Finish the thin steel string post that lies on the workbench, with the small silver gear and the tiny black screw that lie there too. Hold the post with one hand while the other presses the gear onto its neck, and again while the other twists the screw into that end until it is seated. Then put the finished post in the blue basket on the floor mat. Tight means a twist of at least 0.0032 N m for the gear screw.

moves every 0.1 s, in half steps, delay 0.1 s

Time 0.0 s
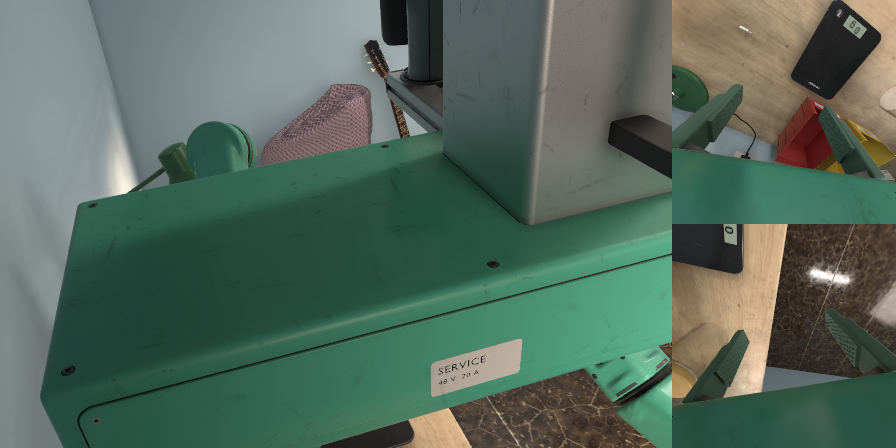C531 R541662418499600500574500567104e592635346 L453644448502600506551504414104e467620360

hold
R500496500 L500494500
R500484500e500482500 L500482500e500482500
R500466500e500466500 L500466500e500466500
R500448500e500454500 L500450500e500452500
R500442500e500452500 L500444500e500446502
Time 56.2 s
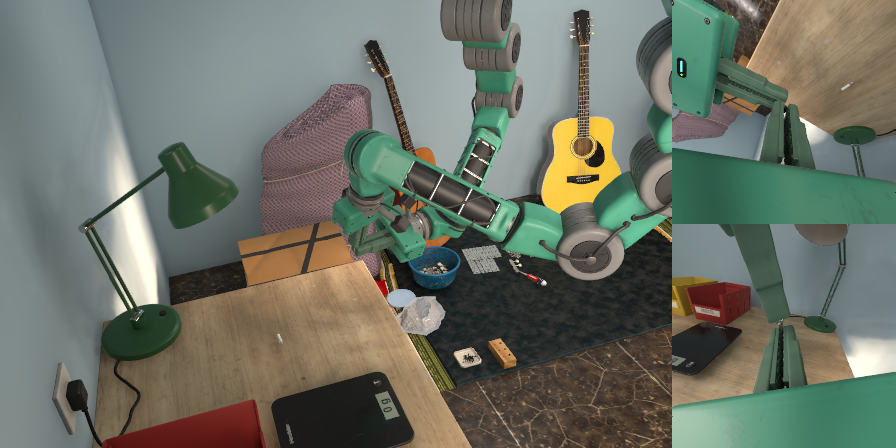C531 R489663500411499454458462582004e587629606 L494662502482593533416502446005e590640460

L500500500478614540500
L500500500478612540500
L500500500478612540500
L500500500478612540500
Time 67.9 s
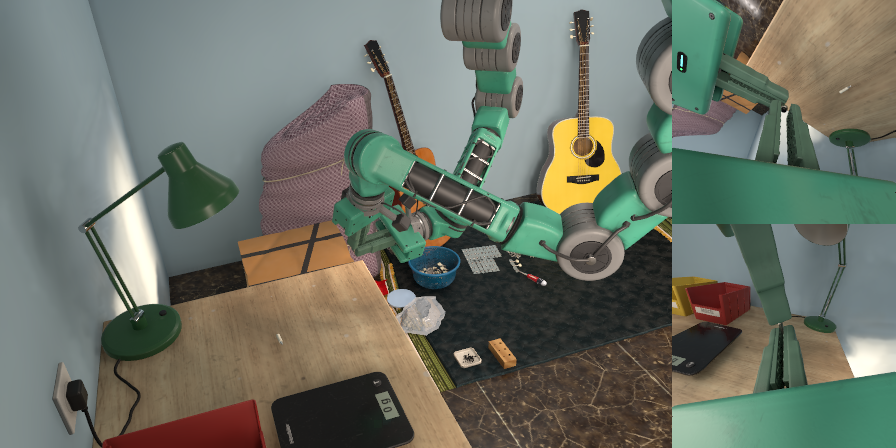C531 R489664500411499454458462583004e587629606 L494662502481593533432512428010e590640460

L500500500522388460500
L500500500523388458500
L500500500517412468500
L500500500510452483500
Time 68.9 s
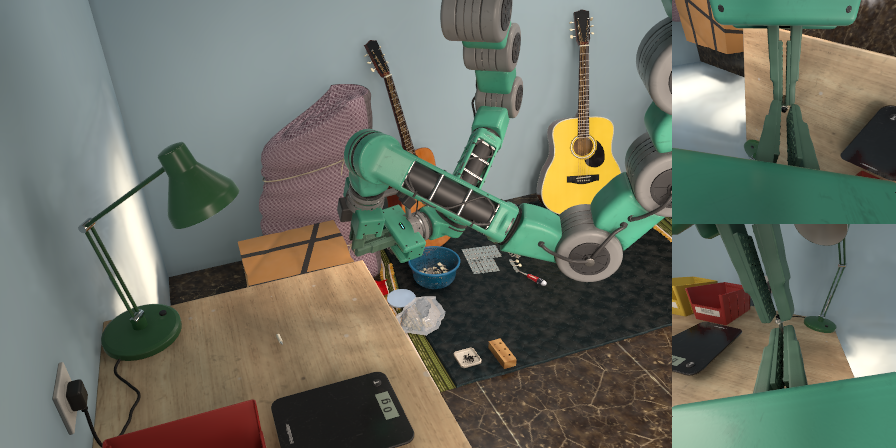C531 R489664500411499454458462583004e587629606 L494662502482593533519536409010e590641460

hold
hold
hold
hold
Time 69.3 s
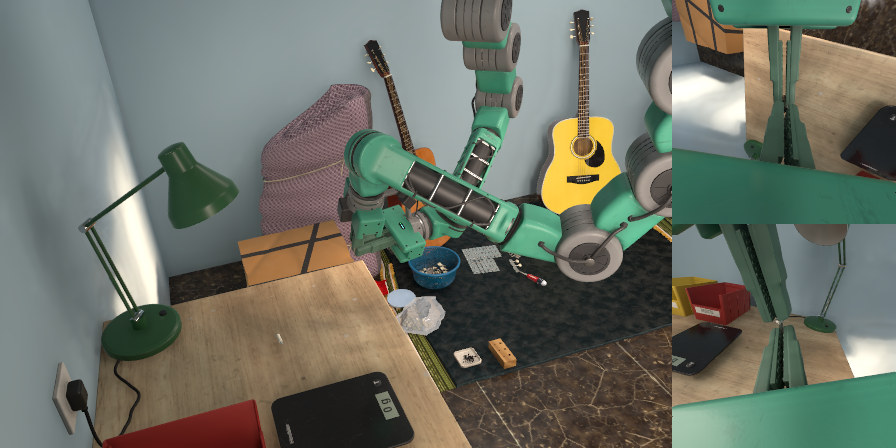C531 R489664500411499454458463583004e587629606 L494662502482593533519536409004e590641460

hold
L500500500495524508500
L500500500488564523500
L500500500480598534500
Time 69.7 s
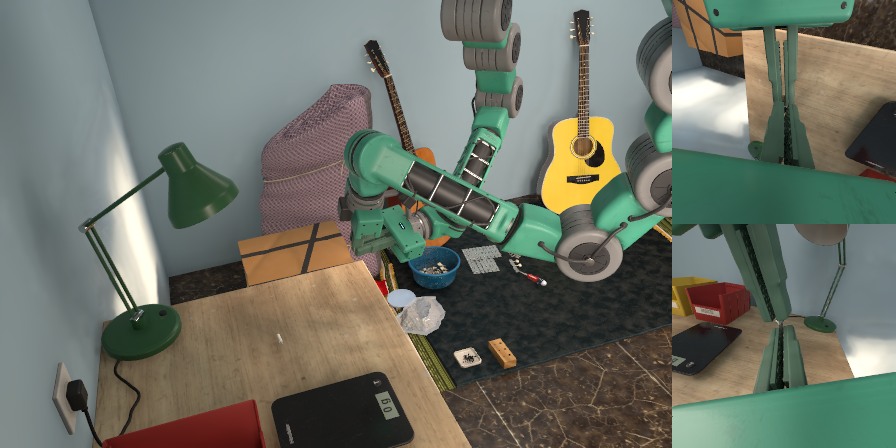C531 R489664500411499454458463583004e587629606 L494662502482593533508535407004e590641460

L500500500478610540500
L500500500478612540500
L500500500478612540500
L500500500478614540500
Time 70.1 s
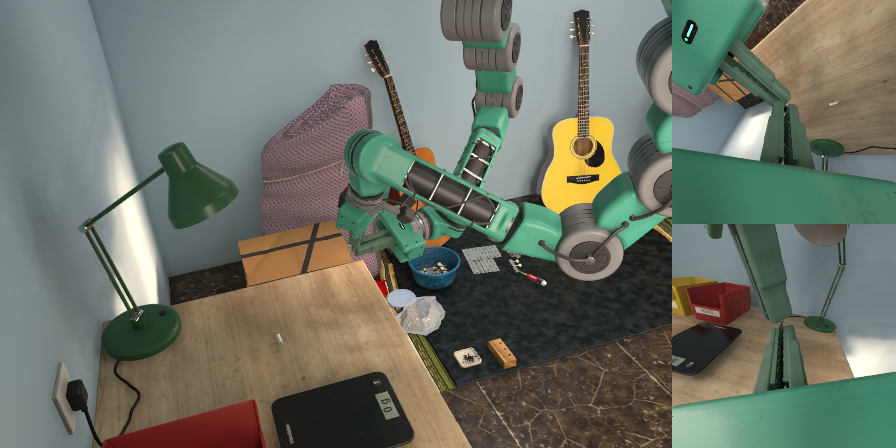C531 R489663500411499454458463583004e587629606 L494662502482593533435514425004e590640460

L500500500478612540500
L500500500478612540500
L500500500478612540500
L500500500478612540500
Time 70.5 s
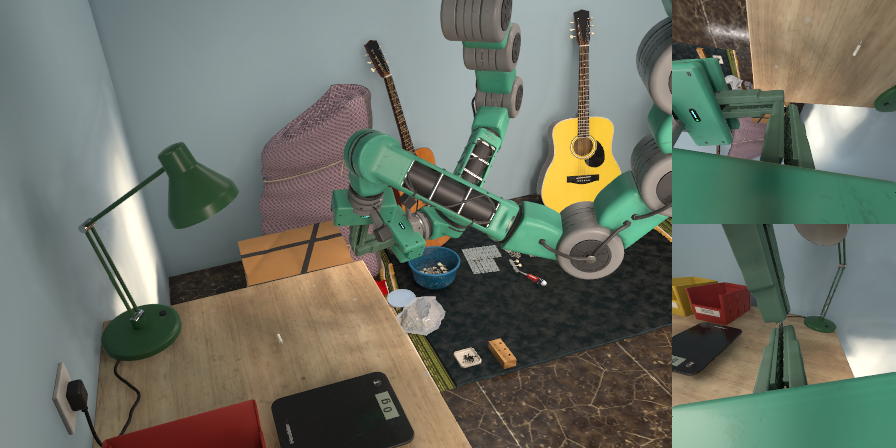C531 R489664500411499454458463583004e587629606 L494662502482593533402484491004e590639460

L500500500478614540500
L500500500478614540500
L500500500480612540500
L500500500480612540500
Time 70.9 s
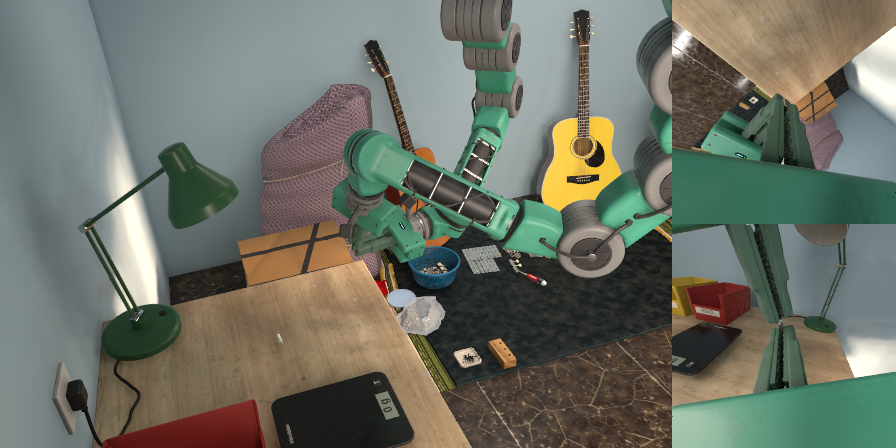C531 R489664500411499454458463583004e587629606 L494662502482593533432464564004e590639460

L500500500477614542500
L500500500477612542500
L500500500478612540500
L500500500478614540500
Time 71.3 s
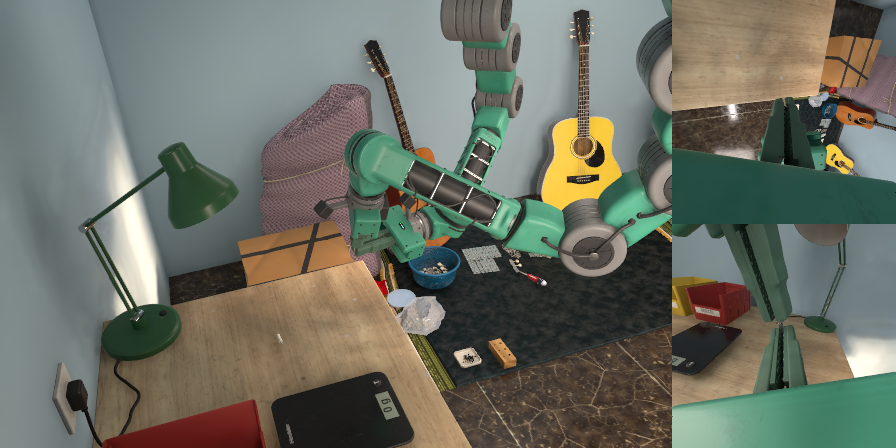C531 R489664500411499454458462582004e587629606 L494662502481593533506468594004e591638460

L500500500478614540500
L500500500478612540500
L500500500478612540500
L500500500478612540500
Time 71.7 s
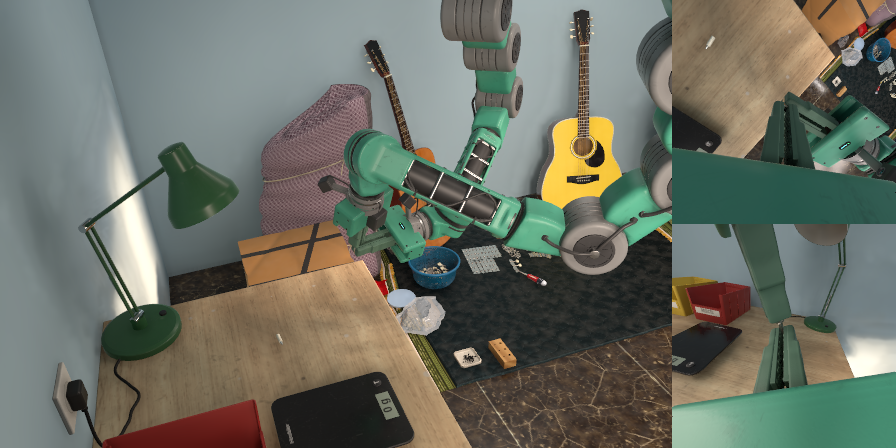C531 R489664500411499454458462582004e587629606 L494662502482593533577492564004e591637460

L500500500478612540500
L500500500478612540500
L500500500480612540500
L500500500480612540500
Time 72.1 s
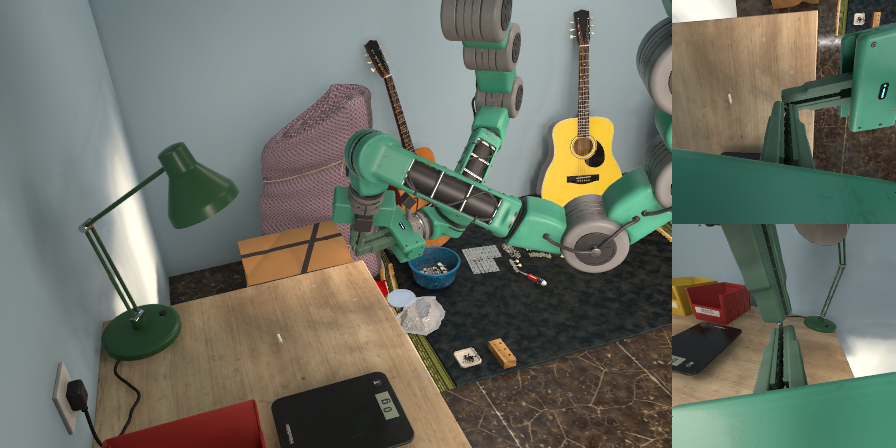C531 R489664500411499454458462582004e587629606 L494663502482593533595525482004e592636460

L500500500478612540500
L500500500481590532510
L500500500490548517504
L500500500502492496500
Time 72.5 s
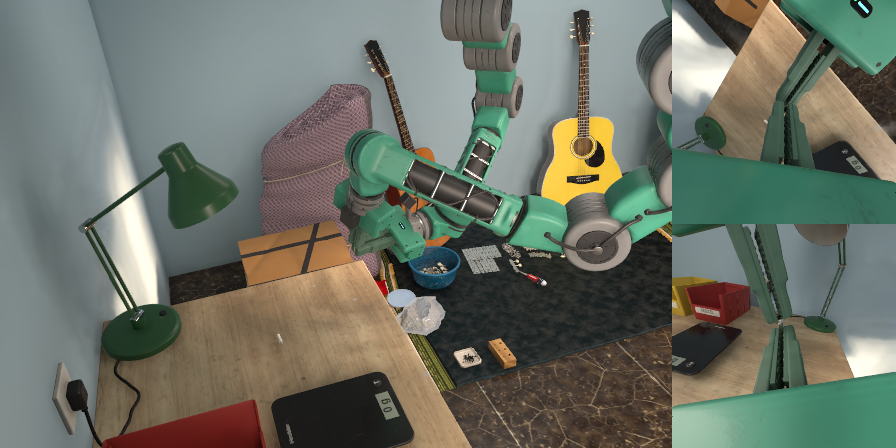C531 R489664500411499454458462583004e587629606 L494663502482593533563537432004e592635460

L500500500512438477500
L498500500518402466500
L498500500522390460500
L500500500522388460500
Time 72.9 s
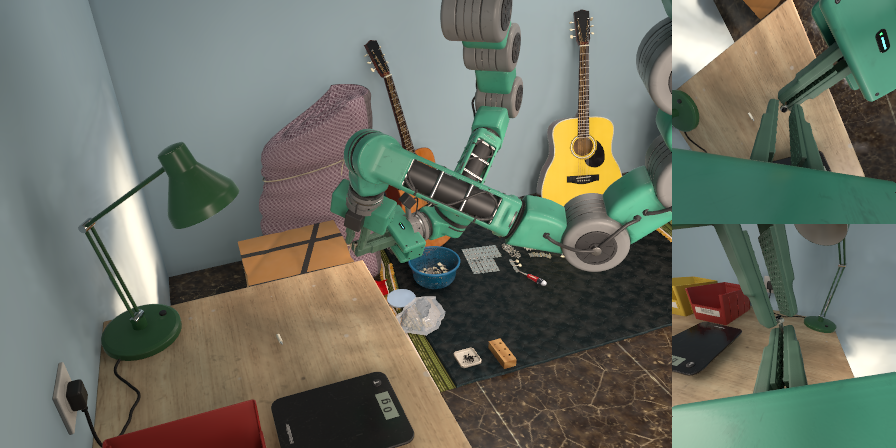C531 R489664500411499454458462583004e587629606 L494662502482593533590529468014e592635460

L502502500522388460500
L500498500522388460500
L500500500522388460500
L500500500522386460500
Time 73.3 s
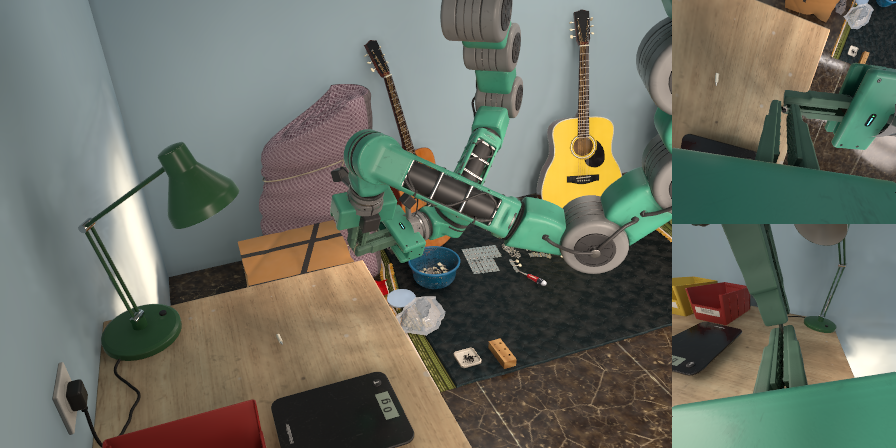C531 R489664500411499454458462583004e587629606 L494663502482593533590502544010e591636460

L500500500520388460500
L500500500522388460500
L498500500522388460500
L500502500522388460500
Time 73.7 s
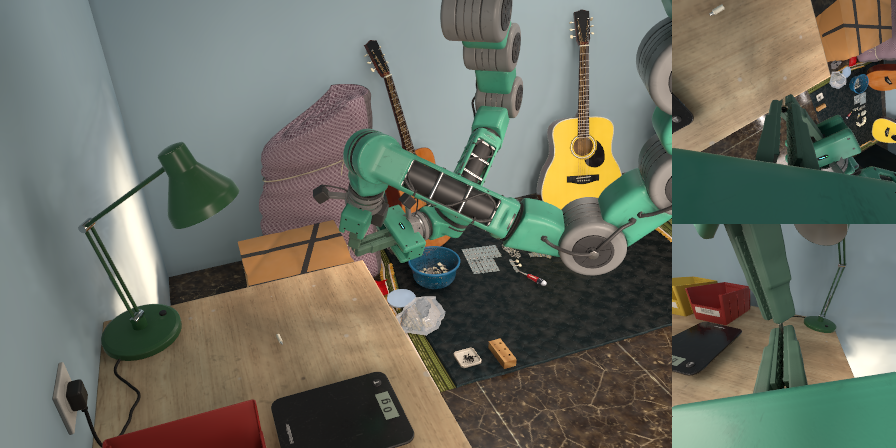C531 R489664500411499454458462583004e587629606 L494662502482593533531473591010e591637460

L500500500522388460500
L500500500522388460500
L500498500522386460500
L500498500520388460500
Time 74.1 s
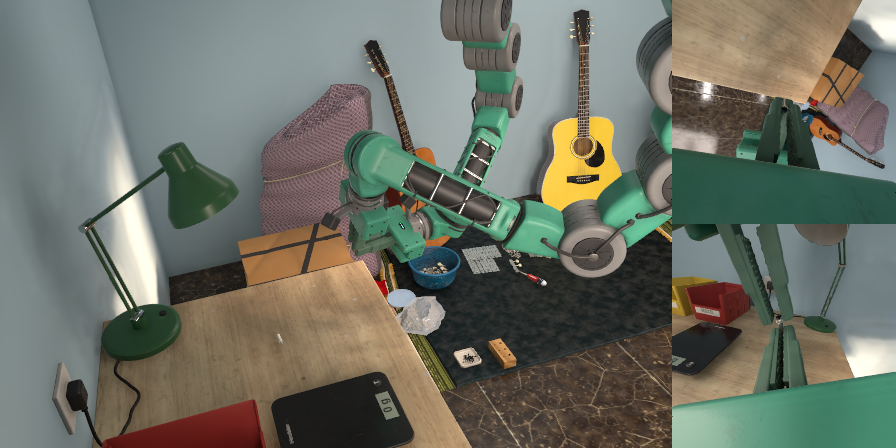C531 R489664500411499454458462583004e587629606 L494663502482592533452462579010e591638460

L502500500520388460500
L500502500522388460500
L500502500522388460500
L498500500522388460500
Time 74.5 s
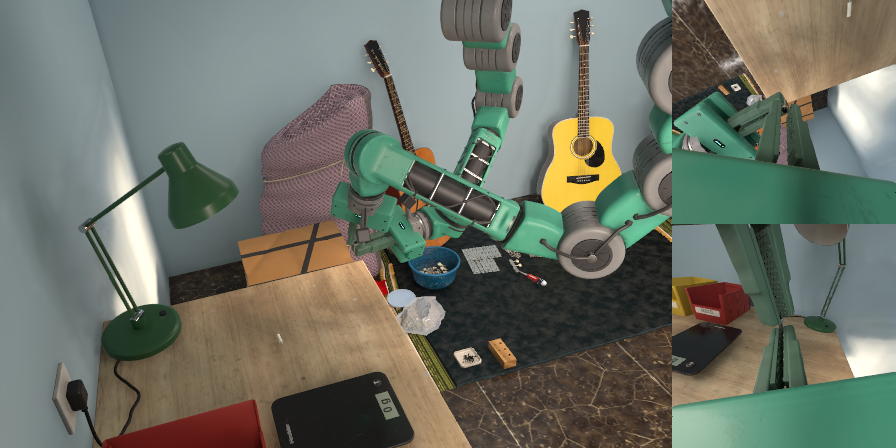C531 R489664500411499454458462582004e587629606 L494663502482593533404475516010e591639460

L500500500522388460500
L500500500522388460500
L502500500522388460500
L500498500522386460500
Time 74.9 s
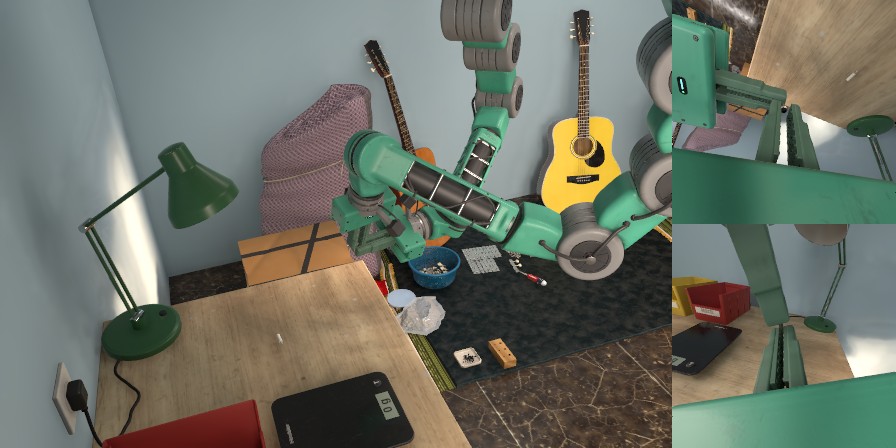C531 R489664500411499454458462583004e587629606 L494663502482593533418504443010e590640460

L500500500522386460500
L500500500522388460500
L500500500522388460500
L500500500517410468500
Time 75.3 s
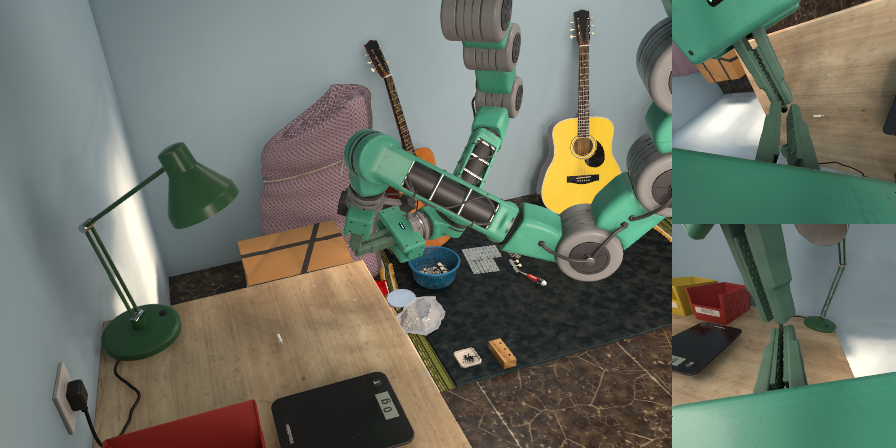C531 R489664500411499454458462583004e587629606 L494662502482593533495532406010e590641460

L500500500510450483500
hold
hold
hold
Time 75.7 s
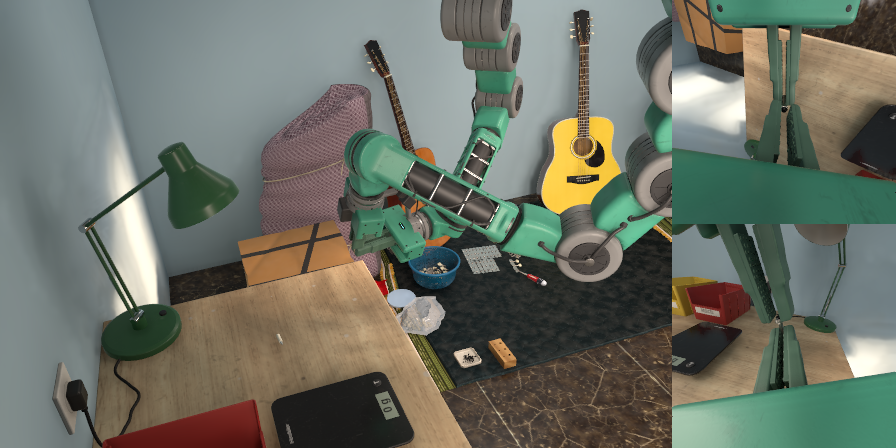C531 R489664500411499454458462583004e587629606 L494662502481593533518536408010e590641460

L500500500500502500490
hold
hold
hold
hold
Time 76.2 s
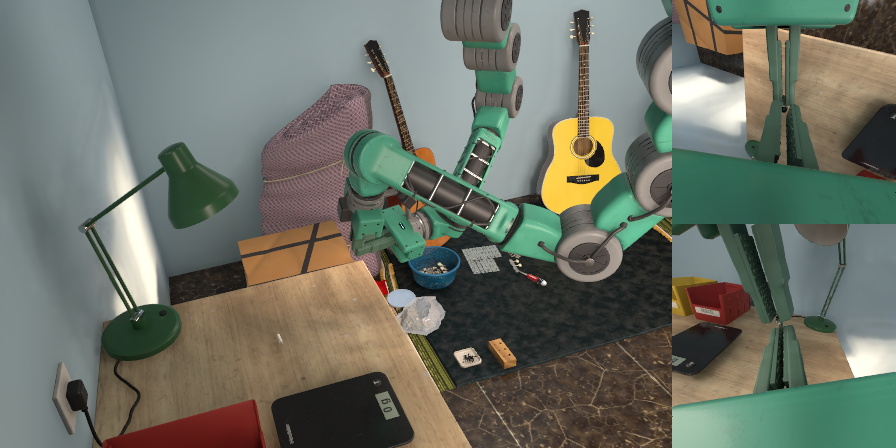C531 R489664500411499454458462583004e587629606 L494662502482593533517536408006e590641460

hold
hold
hold
L500500500500506502500
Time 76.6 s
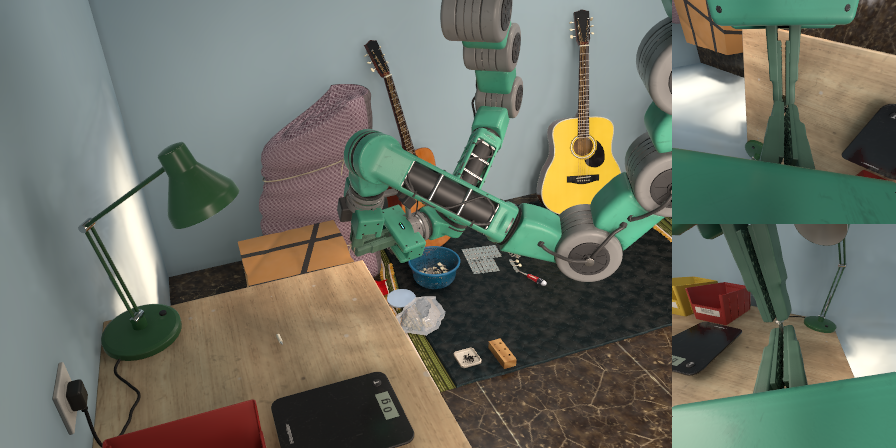C531 R489664500411499454458462582004e587629606 L494662502482593533517536408004e590641460

L500500500492542515500
L500500500483582528500
L500500500478606538500
L498500500478610540500
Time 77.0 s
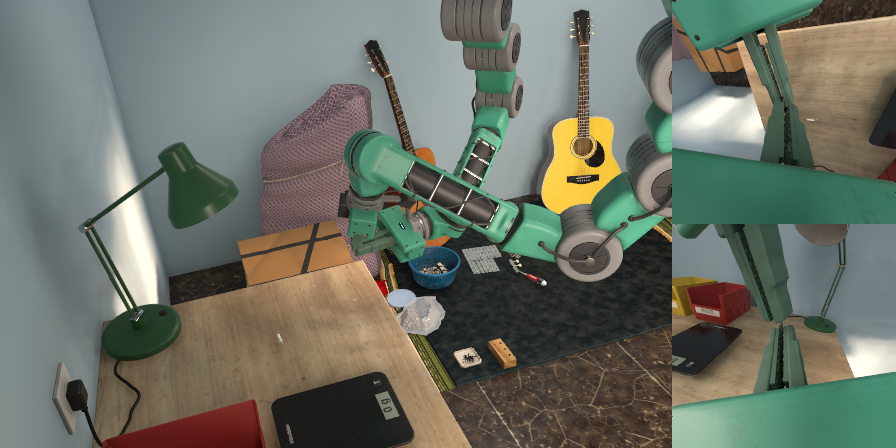C531 R489664500411499454458462583004e587629606 L494662502482593533479529407004e590641460

L500500500478612540500
L500500500478612540500
L500500500478612540500
L500500500478612540500
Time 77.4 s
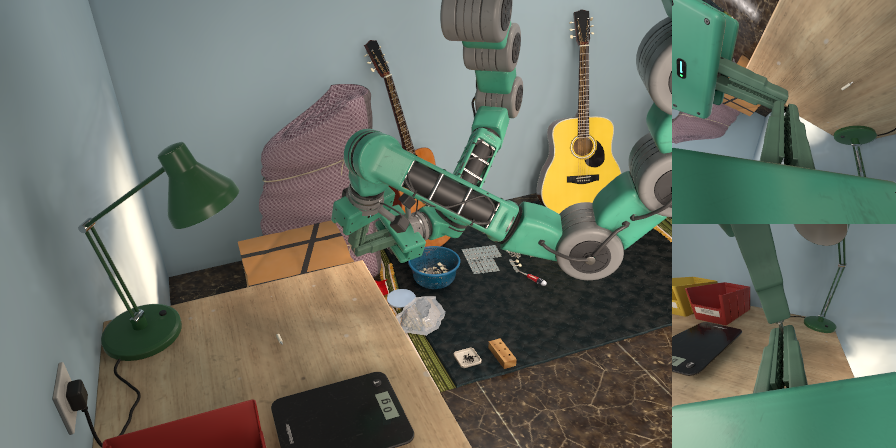C531 R489664500411499454458463583004e587629606 L494663502482593533415502447004e590640460

L500500500478612540500
L500500500478612540500
L500500500478612540500
L500500500478612540500
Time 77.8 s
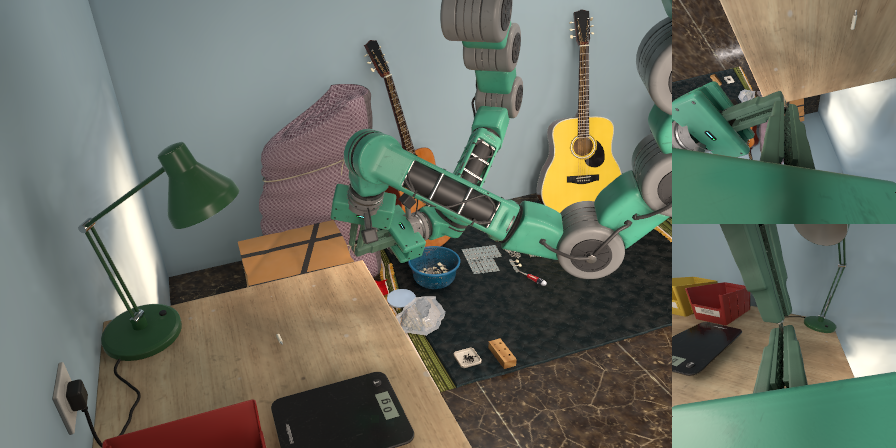C531 R489663500411499454458463583004e587629606 L494663502482593533406474521004e591639460

L500500500478612540500
L500500500478612540500
L500500500478614540500
L500500500478614540500
